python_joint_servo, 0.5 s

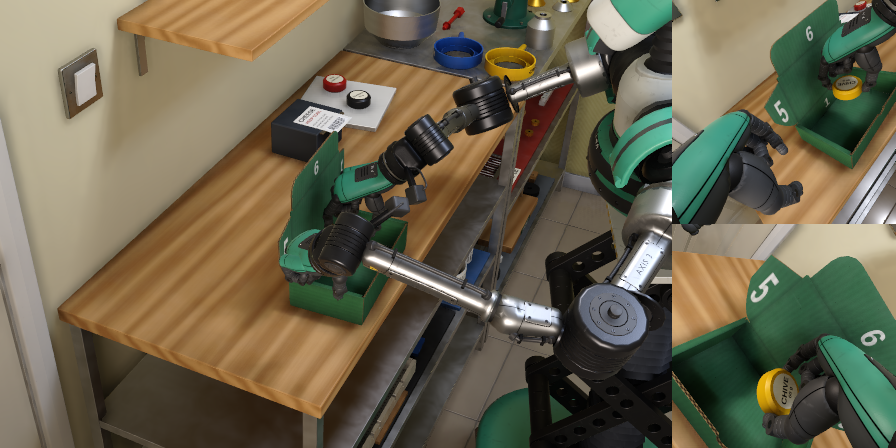R joints 69 1 -67 89 18 -99 58, 520 100 946, 8 -14 -99, 99 10 6, 34, tips 15 13 124, 15 79 125, 6 46 63, -10 43 56, -22 42 51. L joints 62 65 -44 85 107 -73 -27, 536 301 992, -13 -25 -96, -72 69 -8, 22, tips 15 -21 124, 15 -73 125, 7 -43 74, -10 -40 66, -22 -39 60. Torso joints 249. Base. Camera 407 1335 1863, 9 -80 -59, -99 -13 2
right.servo_j([1.197, 0.012, -1.169, 1.553, 0.311, -1.733, 1.015])
right.gripper.move(0.034)
right.move_thumb(0.015, 0.013, 0.124)
right.move_index(0.015, 0.079, 0.125)
right.move_middle(0.006, 0.046, 0.063)
right.move_ring(-0.010, 0.043, 0.056)
right.move_little(-0.022, 0.042, 0.051)
left.servo_j([1.083, 1.127, -0.760, 1.489, 1.870, -1.271, -0.476])
left.gripper.move(0.022)
left.move_thumb(0.015, -0.021, 0.124)
left.move_index(0.015, -0.073, 0.125)
left.move_middle(0.007, -0.043, 0.074)
left.move_ring(-0.010, -0.040, 0.066)
left.move_little(-0.022, -0.039, 0.060)
torso.move(0.249)
base.move(0.000, 0.000, 0.000)

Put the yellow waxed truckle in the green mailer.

right.servo_j([1.365, -0.154, -1.353, 1.232, 0.456, -1.556, 1.141])
right.gripper.move(0.019)
right.move_thumb(0.015, 0.027, 0.122)
right.move_index(0.016, 0.065, 0.123)
right.move_middle(0.006, 0.045, 0.063)
left.servo_j([1.083, 1.128, -0.759, 1.490, 1.871, -1.271, -0.475])
left.move_thumb(0.015, -0.022, 0.124)
left.move_middle(0.007, -0.044, 0.074)
